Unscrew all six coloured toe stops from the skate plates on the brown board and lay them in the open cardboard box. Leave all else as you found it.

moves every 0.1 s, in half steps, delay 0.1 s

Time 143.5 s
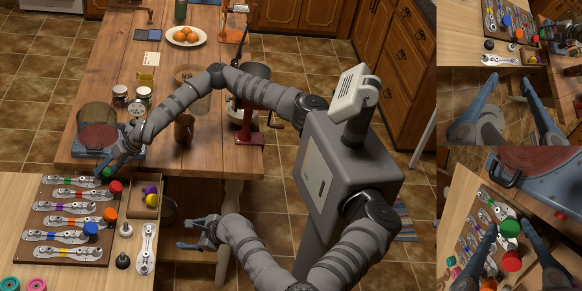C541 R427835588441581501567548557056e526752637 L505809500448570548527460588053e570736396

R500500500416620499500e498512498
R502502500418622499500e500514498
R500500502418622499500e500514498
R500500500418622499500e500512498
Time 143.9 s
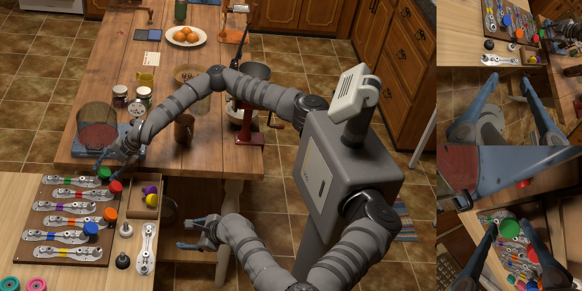C541 R427835589443582502579555474056e526754636 L505809500448570548527460588053e570736396

R500502500418622497500e500512498
R500500500416622497500e500510500
R500500498416622495500
R502500500420614495500
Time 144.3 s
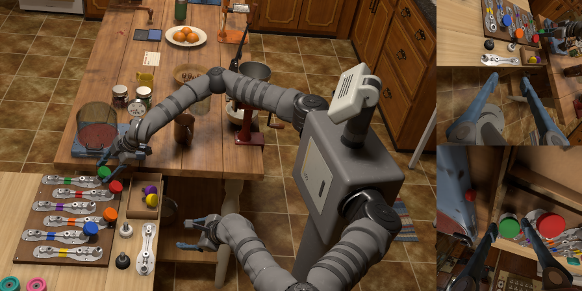C541 R427835589446584501536524410056e526756636 L505809500448570548527460588053e570736396

R502500498444582497500
R500500500470544497500
hold
hold
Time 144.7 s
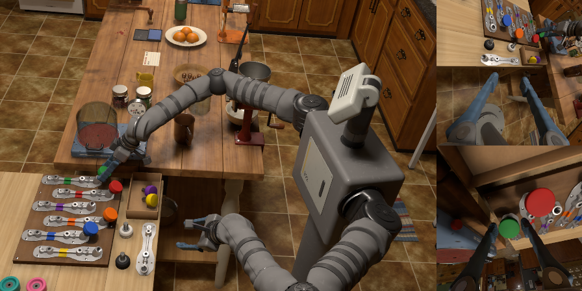C541 R427836588448586499493494400056e526758637 L505809500448570548527460588053e570736396

hold
R500500500502498500481
R500500500504494500500
R500500500510486501500
R500500500518472502500
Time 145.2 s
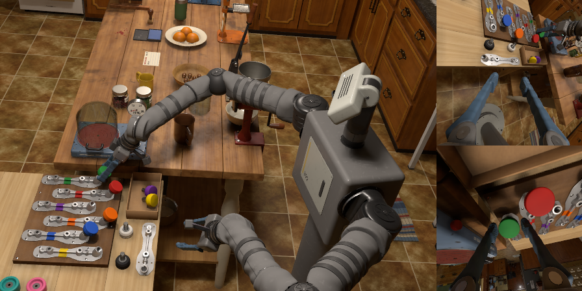C541 R427836588449586499493495400056e526758636 L505809500448570548527460588053e570736396

R500500500540442502500
R500500500560414501500
R500500502574394501500e493486493
R500498502580386501500e495484493
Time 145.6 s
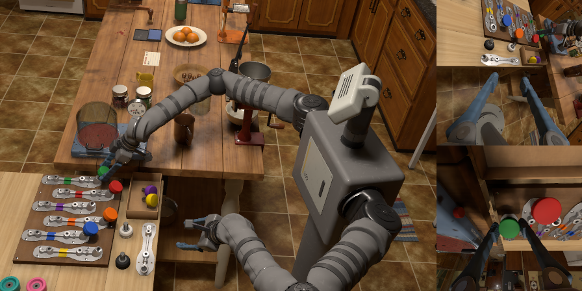C541 R427836588448585501521514403046e526757636 L505809500448570548527460588053e570736396

R500498502582382501500e496484496
R500498502582382501500e498486500
R500498502582382501500e500486502
R500496502582382501500e502486504
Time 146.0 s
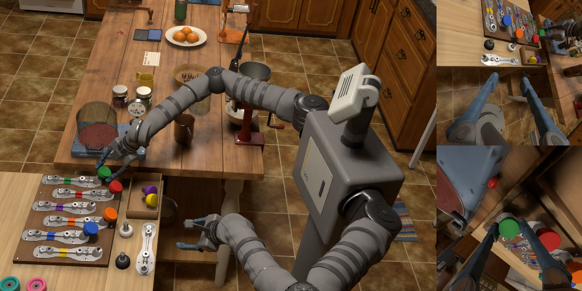C541 R427836588445584505573550453046e525755635 L505809500448570548527460588053e570736396

R498496502582382501500e503486506
R498494502582382501500e503484506
R498494502582382501500e505482508
R498494502582382501500e505480508
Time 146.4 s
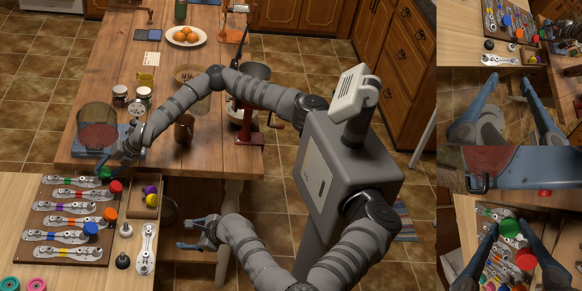C541 R427836588441581505577554535046e525753635 L505809500448570548527460588053e570736396

R500492502582382501500e505478508
R500492500582382501500e505476508
R500492500582382501500e503474506
R500492500582382501500e502472504
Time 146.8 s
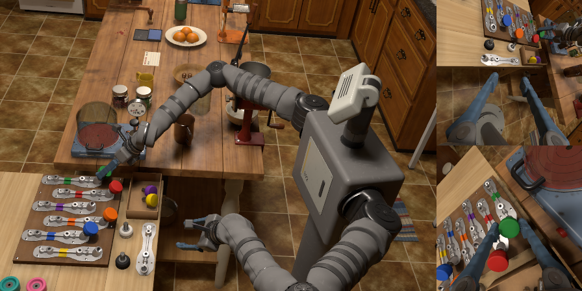C541 R428836588438579502530521593046e526750637 L505809500448570548527460588053e570736396

R500490498582382501500e502470500
R500490498582382501500e498468496
R500492498582382503500e497466494
R500492498576388503500
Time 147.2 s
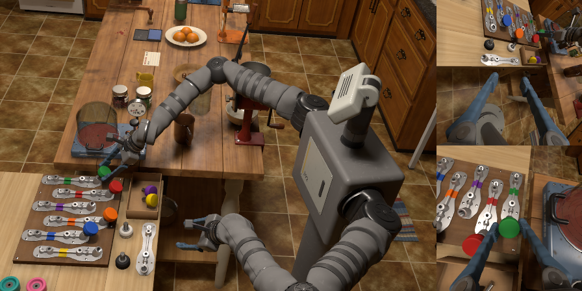C541 R428835589438579497463475589046e526745637 L505809500448570548527460588053e570736396

R502492498554420501500
hold
R502492498510484501500
hold
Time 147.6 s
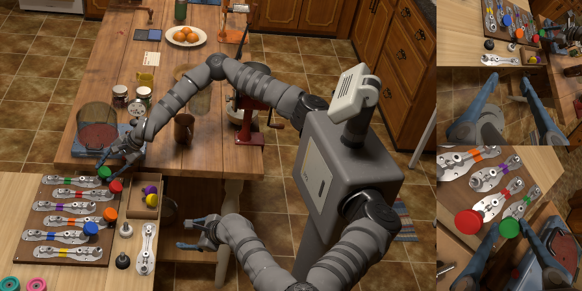C541 R428835589441580494427450547046e525741635 L505809500448570548527460588053e570736396

hold
hold
R500492496498502500510
R500492496492510501500e505512510
R500492498470544499500e509526515
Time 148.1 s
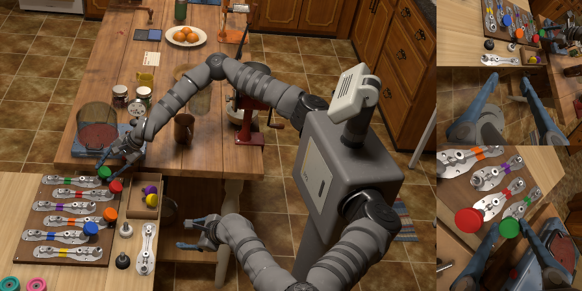C541 R428835589441580494427449545046e525741635 L505809500448570548527460588053e570736396

R500492498444582499500
R500494500426608497500
R501508506420618495500
R500506504416620495500
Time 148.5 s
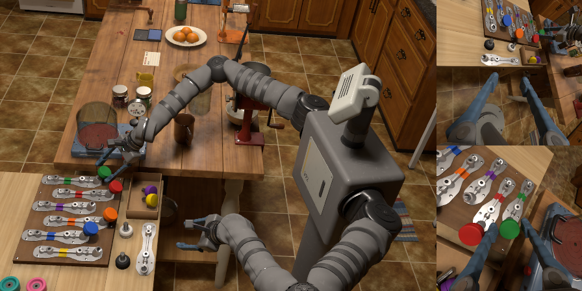C541 R427834588439579496450466580056e526745637 L505809500448570548527460588053e570736396

R500504502416622495500
R500504502416622497500e498518498
R500504502416622497500e498516496
R500504500416620499500e498516498
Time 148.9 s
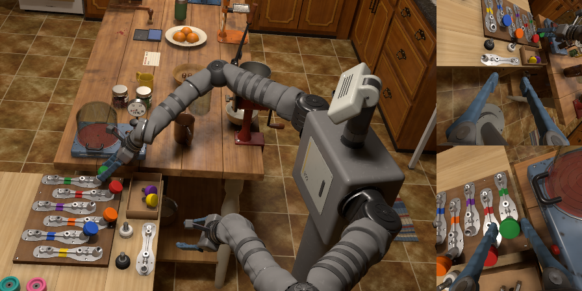C541 R427835589440580500517513598056e526750637 L505809500448570548527460588053e570736396

R500502500414620498500e500518500
R500502500414620498500e500518500
R500502500416622499500e500516500
R500502500416622499500e500516498
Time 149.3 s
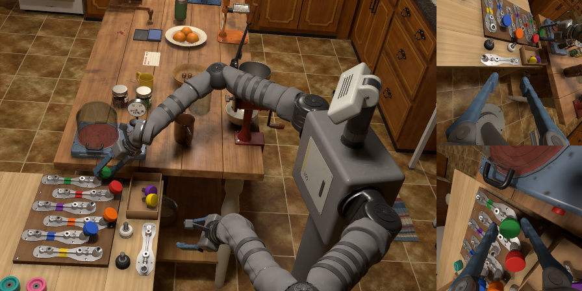C541 R427835589442581501572551548056e526753637 L505809500448570548527460588053e570736396

R500502500418622499500e500514498
R500500500418622499500e500514498
R502500500418622497500e500512498
R502500498418622497500e500512498
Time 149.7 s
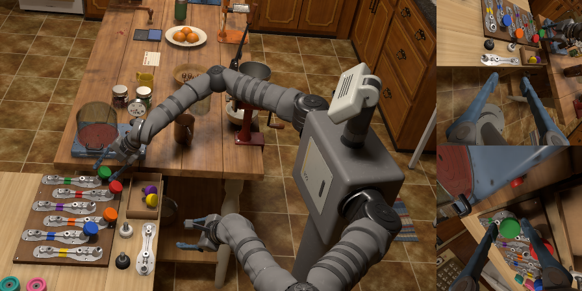C541 R427835589444583503577553464056e526755636 L505809500448570548527460588053e570736396

R500500500418622497500e502510500
R500502500416622497500e502512502
R500500500420616495500e504510504
R502500500442582497500
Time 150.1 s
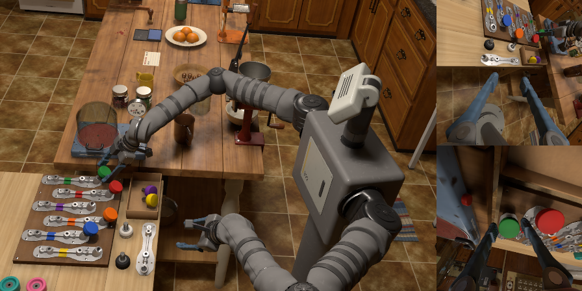C541 R427835588447585501528519406056e526757636 L505809500448570548527460588053e570736396

hold
hold
R500500500498504500500
hold
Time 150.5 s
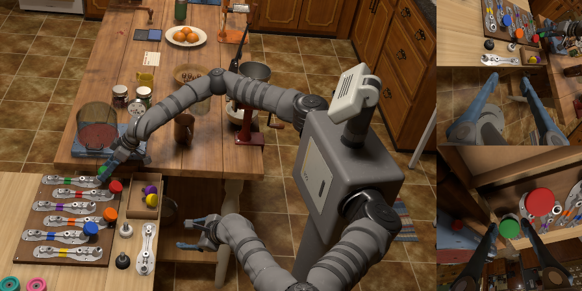C541 R428835589448585499493494400056e527758637 L505809500448570548527460588053e570736396

hold
hold
R500500500502498500481
R500500500504494500500
R500500500510486501500
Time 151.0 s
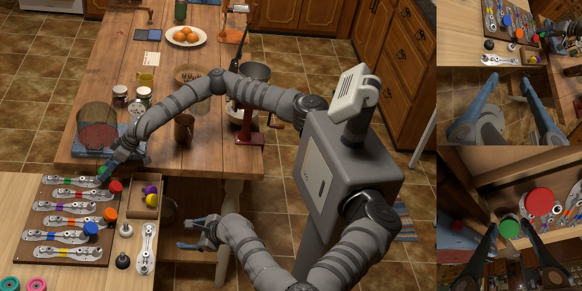C541 R428835589448585499492494401056e527758637 L505809500448570548527460588053e570736396

R500500500518472500500
R500500500540442500500
R500498500560414499500
R500498500574394501500e493486491
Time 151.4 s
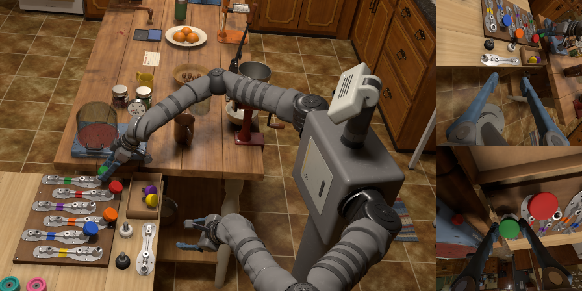C541 R428835588448585500507505400046e526758636 L505809500448570548527460588053e570736396

R500498502580386501500
R498498502582382501500
R498498502582382501500
R498498502582382501500
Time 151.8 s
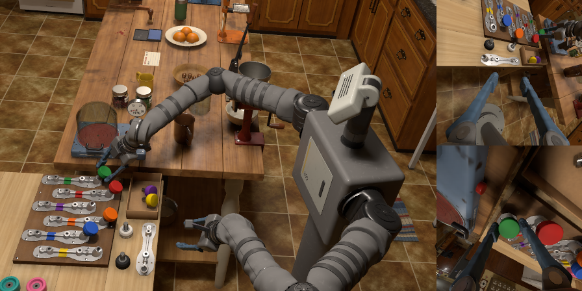C541 R428835588446584504563544436046e525756635 L505809500448570548527460588053e570736396

R498496502582382501500e500484502
R498496502582382501500e502480504
R498496502582382501500
R498494502582382501500
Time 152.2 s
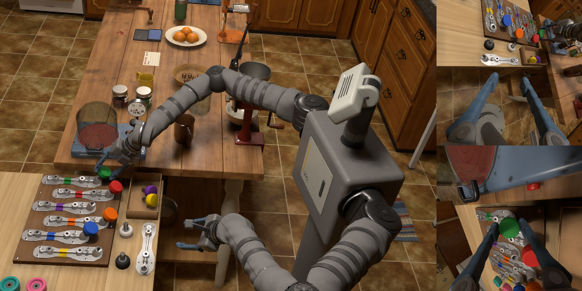C541 R428835588442581505581557514046e526754636 L505809500448570548527460588053e570736396

R498494500582382501500
R500494500582382501500
R500492500582382503500e503474506
R500492500582382503500
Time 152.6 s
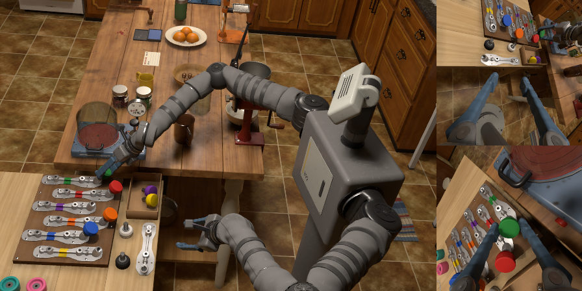C541 R428835588439579502545532583046e526752637 L505809500448570548527460588053e570736396

R500492498582382503500
R500492498582382503500
R500492498582382503500
R502492498582382503500
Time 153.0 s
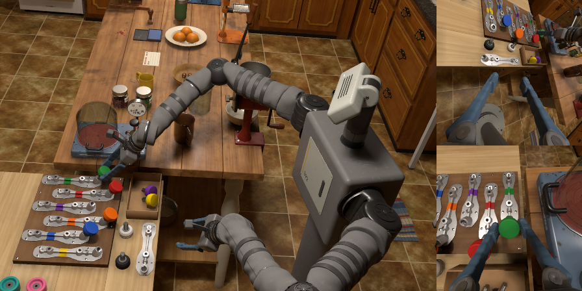C541 R428835588438579498479486597046e526747637 L505809500448570548527460588053e570736396

R502492498578388503500
R502492498556420501500
R502492498530456501500e497480494
hold
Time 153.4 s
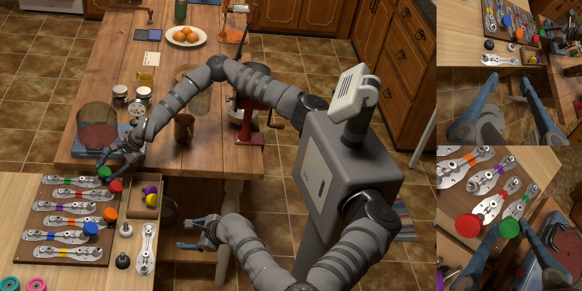C541 R428835588440580494430452552046e526743636 L505809500448570548527460588053e570736396

hold
hold
hold
R502492498498502502510
R502492498492512501500
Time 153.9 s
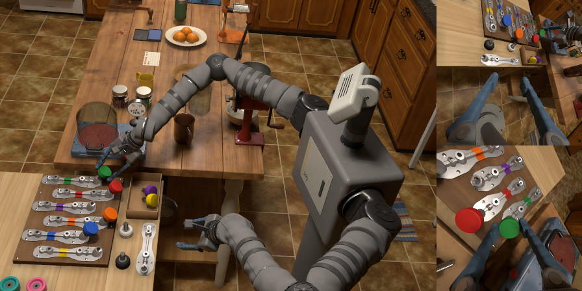C541 R428835588441580494426449545046e525742635 L505809500448570548527460588053e570736396

R500492498470544499500
R500494498446580499500e507530513
R500494500428608498500e507538515
R503506506420620495500
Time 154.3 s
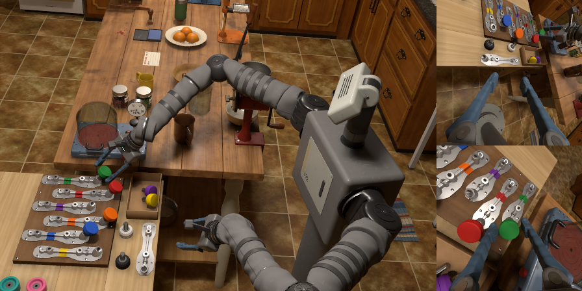C541 R427834587439579495443461573056e526743636 L505809500448570548527460588053e570736396

R499506506416622495500
R500504502416622497500
R500504502416620497500
R500504502414620496500
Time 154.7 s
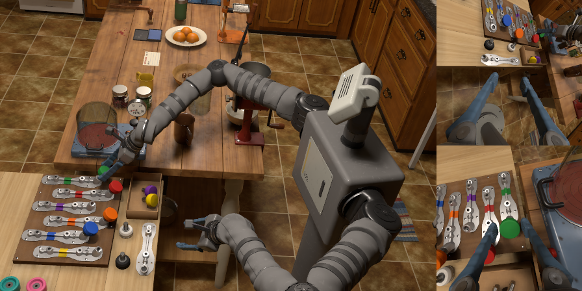C541 R427834588440580500508506599056e526749637 L505809500448570548527460588053e570736396

R500504502414620498500e500516498
R500502500414622498500
R500502500416622499500
R500502500416620499500
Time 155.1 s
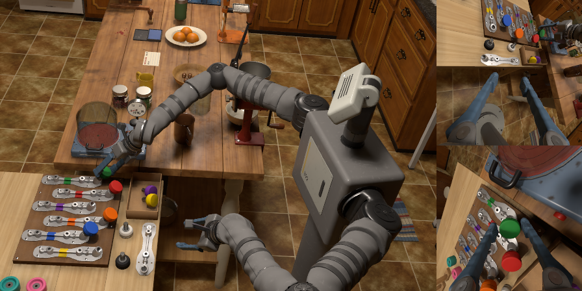C541 R427835589441581501567548557056e527753637 L505809500448570548527460588053e570736396

R500502500416620499500
R500500500416622499500e498512498
R500500500418622499500e498510496
R500500500418622497500e498508496
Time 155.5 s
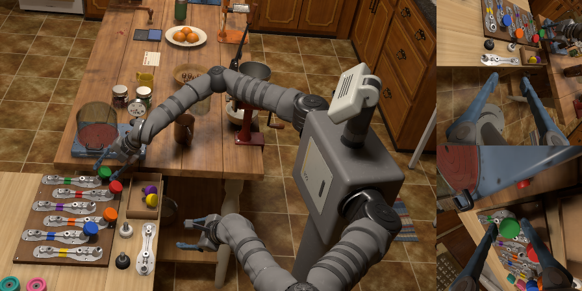C541 R427835589443582502579555474056e527756637 L505809500448570548527460588053e570736396

R502502500418622497500e498510496
R502500500416622497500
R500500498416622495500
R500500500420616495500
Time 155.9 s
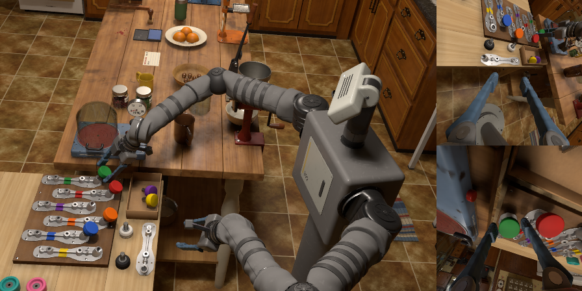C541 R428835588446584501536524410056e527757637 L505809500448570548527460588053e570736396

R500502500444582495500
R500500498470544497500
hold
hold
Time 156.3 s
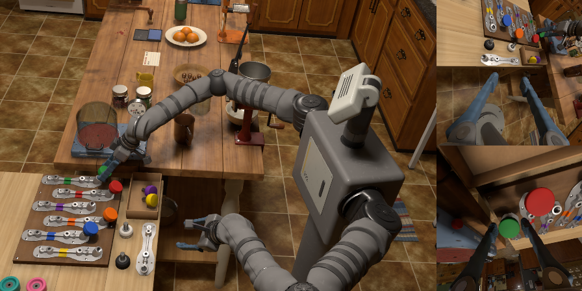C541 R428835588448586499493494400056e527759637 L505809500448570548527460588053e570736396

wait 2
R500500500502498500481
R500500502504494500500
R500500500510486501500
R500500500520472502500
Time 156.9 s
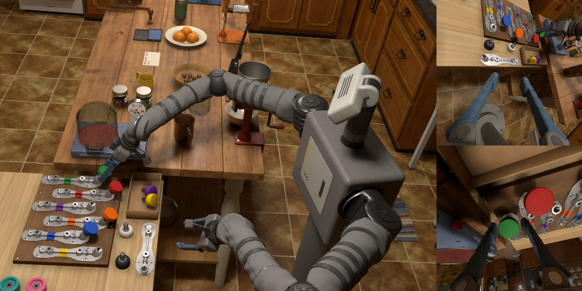C541 R428835588448586499493495400056e527759637 L505809500448570548527460588053e570736396

R500500500540442502500
R500500500560414501500e495486493
R500500502574394501500
R500500502580386501500
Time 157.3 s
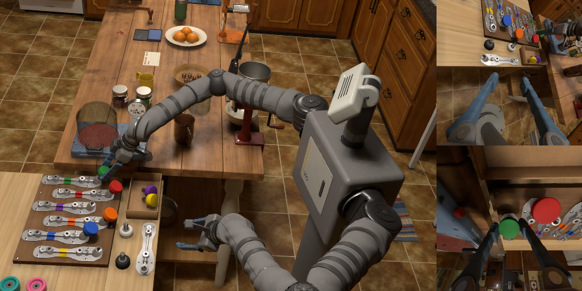C541 R428835588448585501521514403046e526758636 L505809500448570548527460588053e570736396

R500498502582382501500
R500498502582382501500
R500498502582382501500e500484502
R500496502582382501500
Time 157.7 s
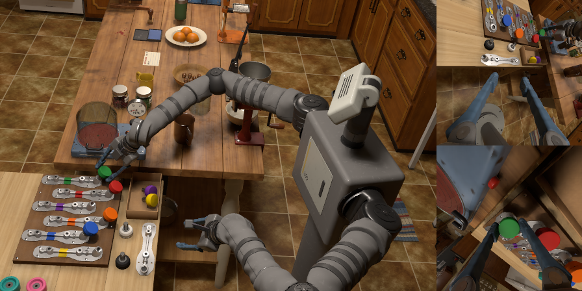C541 R428835588445583505573550453046e526757636 L505809500448570548527460588053e570736396

R500496502582382501500
R500494502582384501500
R498494502582384501500
R498494502582382501500e503478508
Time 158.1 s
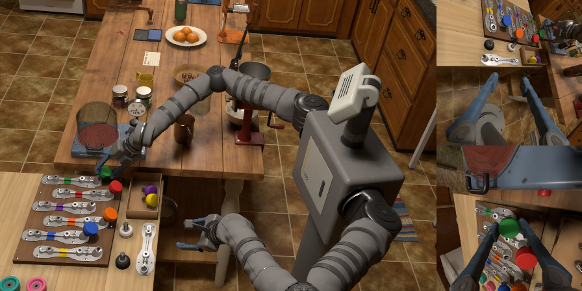C541 R428835588441581505577554535046e526754636 L505809500448570548527460588053e570736396

R498492502584382501500e503474506
R500492500582382501500e503472506
R500492500582382501500e503474506
R500490500582382503500e504472504
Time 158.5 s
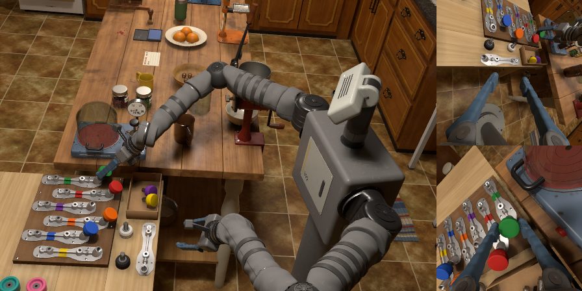C541 R428835588438579501529521593046e527751637 L505809500448570548527460588053e570736396

R500490498582382503500
R500490498582382503500
R500490498582382503500
R500490498578388503500
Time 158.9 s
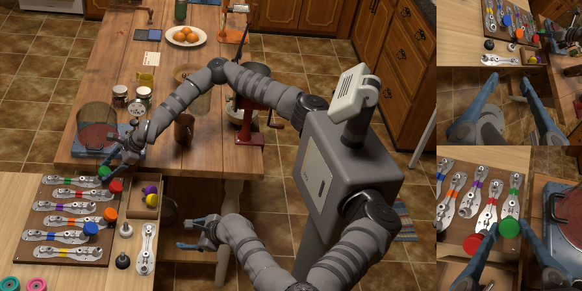C541 R428835589439579496463475589046e527747638 L505809500448570548527460588053e570736396

R500490498556420503500
hold
R500492498510484501500
hold
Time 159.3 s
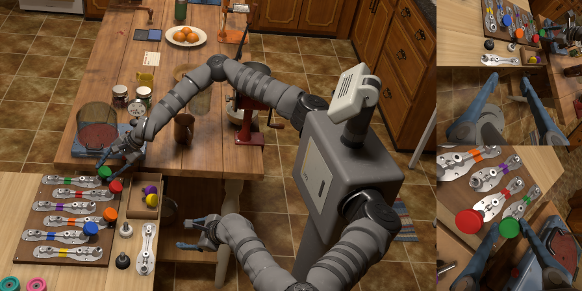C541 R428835589441580494427450547046e526743636 L505809500448570548527460588053e570736396

hold
hold
hold
R500492496498502502510
R500492496492512501500
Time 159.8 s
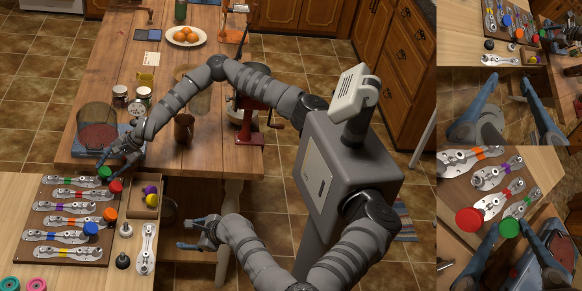C541 R428835589441580494426449545046e526743636 L505809500448570548527460588053e570736396

R500492498470544499500
R504500502446582497500
R501508506426608495500
R500506502418618497500e500522502
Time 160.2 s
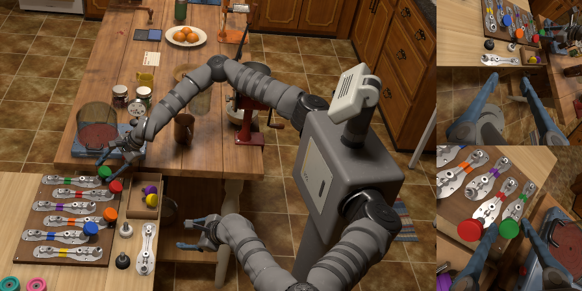C541 R428834588440580496443461573056e526744637 L505809500448570548527460588053e570736396

R500504502416620497500
R500502500416622497500
R500504502416622495500
R500502500416620497500
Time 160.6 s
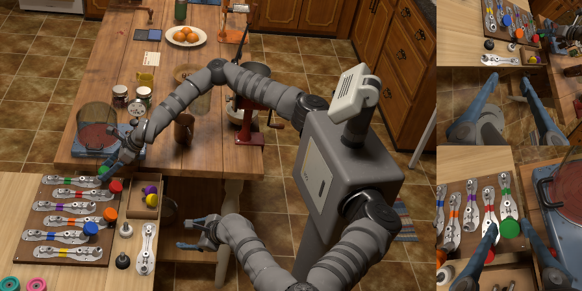C541 R428834588440580499508507599056e526748637 L505809500448570548527460588053e570736396

R500504500416620497500e498518498
R500502500416620499500e500514498
R498500500414622498500e500514498
R500502500416622499500e500516500
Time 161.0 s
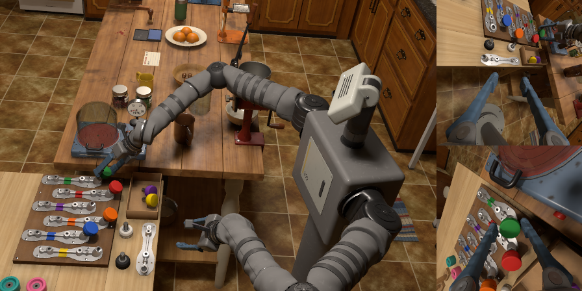C541 R428835588441581501567547557056e526751637 L505809500448570548527460588053e570736396

R500502500416622499500e500516500
R500502500418622499500e500514498
R500500500418622499500e500514498
R500500500418622499500e500512500
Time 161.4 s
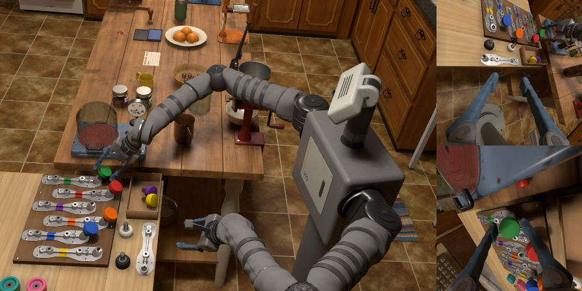C541 R428835588444582502579555475056e526754637 L505809500448570548527460588053e570736396

R502500500418622497500e500512500
R502500500418622497500e502510500
R500500498416622497500e502510502
R500502500420616495500
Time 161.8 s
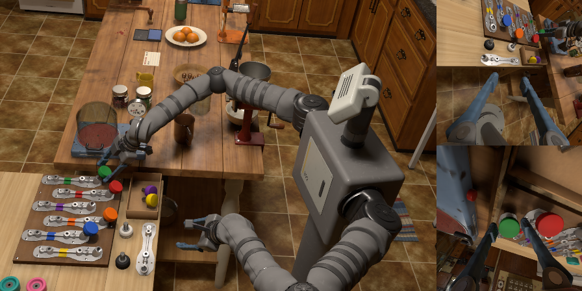C541 R428835588446584502536525410056e526756636 L505809500448570548527460588053e570736396

R500502500442582497500
hold
hold
R500500500498504500500
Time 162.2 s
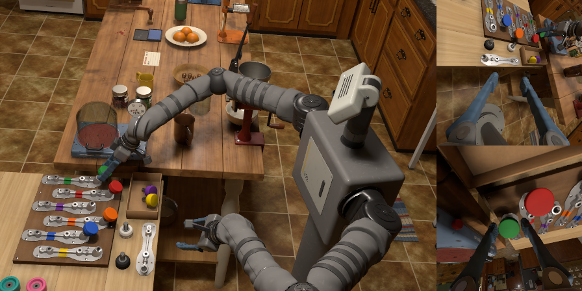C541 R428835588448585499493494400056e527758637 L505809500448570548527460588053e570736396

hold
hold
hold
R500500500502498500481
R500500500504494500500
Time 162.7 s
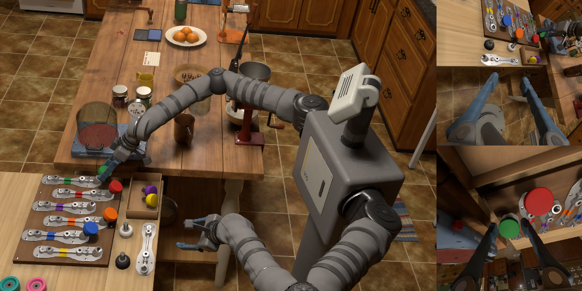C541 R428835588448585499492494401056e527758637 L505809500448570548527460588053e570736396

R500500500510484499500
R500500500518472500500
R500500500540442500500
R500500500560414501500
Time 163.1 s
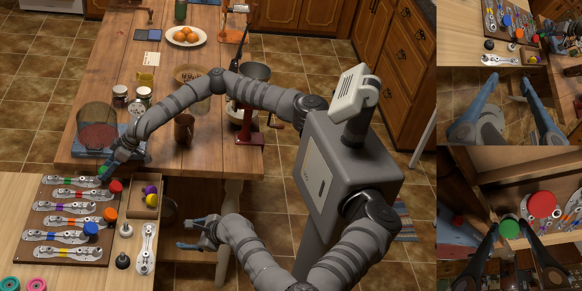C541 R428835588448586500503501400046e527757637 L505809500448570548527460588053e570736396

R500498500574394501500e495486493
R500498502580386501500e495484493
R500498502582382501500e496484496
R500498502582382501500e498486500
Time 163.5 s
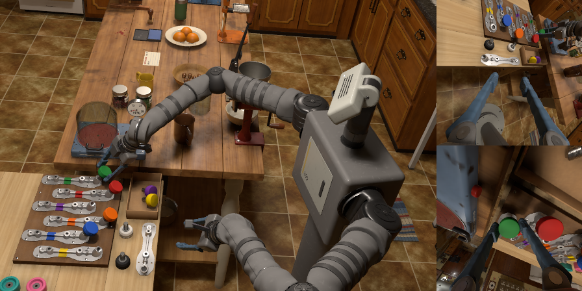C541 R428835588447584504557539428046e526756636 L505809500448570548527460588053e570736396

R500498502582382501500
R500496502582382501500
R500496502582382501500
R500494502582382501500
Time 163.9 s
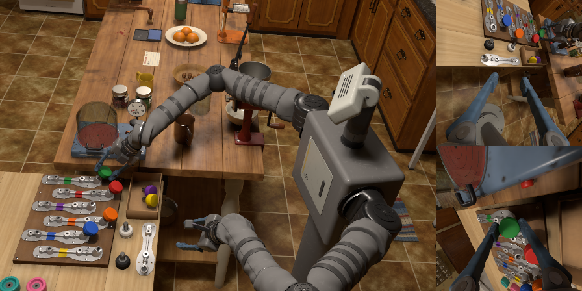C541 R428835588443582506582557504046e525754635 L505809500448570548527460588053e570736396

R500494502582382501500e505480508
R500494502582382501500e503476506
R500492500582382501500e503474506
R500492500582382501500e505476507
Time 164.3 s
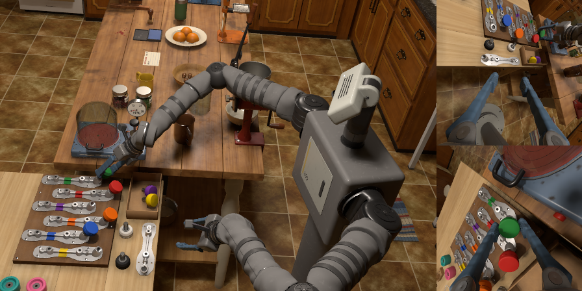C541 R428835588439579503552537577046e526751637 L505809500448570548527460588053e570736396

R500492500582382501500e503474506
R500490500582382501500e504472504
R500490498582382501500e502470500
R500490498582382501500e498468496
